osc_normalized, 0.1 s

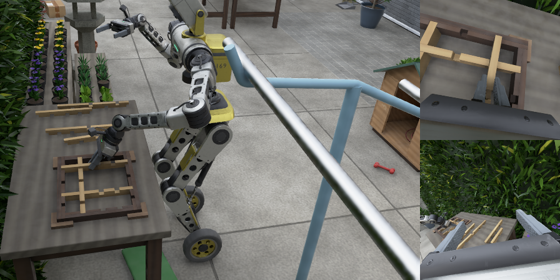R 379 -297 301, 79 61 -7, 60 -79 -6, 110. L 501 367 31, 57 0 -82, 0 -100 0, 15. Base. Camera 513 1780 1047, -26 -80 -54, -96 27 8

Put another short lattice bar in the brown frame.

[0.000, 0.000, 0.000, 0.000, 0.000, 0.000, -1.00, -0.004, 0.001, -0.017, 0.000, 0.000, 0.000, 1.00, 0.000, 0.000, 0.000]
